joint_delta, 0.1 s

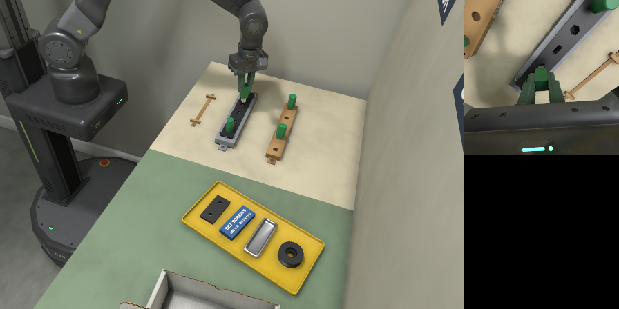R joints -22 43 78 0 60 67, 587 144 92, 0 0 -100, -70 -71 0, 18. Torso joints 460. Base. Camera 810 -792 773, -17 68 -72, 94 32 8

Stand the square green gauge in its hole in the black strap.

R501505502500493499482 B500500500
